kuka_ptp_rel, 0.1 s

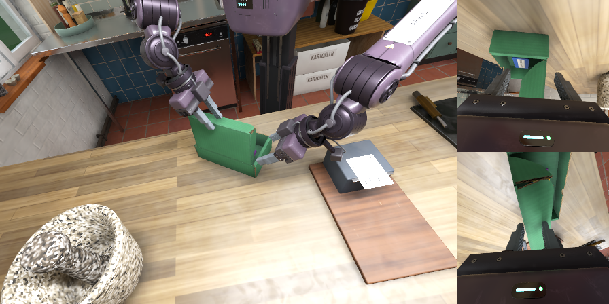R joints 106 5 -111 66 -59 39 71, 546 76 188, -14 37 -92, -99 -2 14, 32. L joints 89 62 -102 86 -53 39 35, 528 229 121, 3 -70 -71, 100 4 0, 80. Torso joints 813. Base. Camera 874 377 566, -50 -41 -76, -51 85 -13

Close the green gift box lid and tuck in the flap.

R: GRIP(31.4)
L: PTP_REL {A1 0.35, A2 -0.09, A3 -0.37, A4 3.14, A5 -1.15, A6 -4.92, A7 1.75}
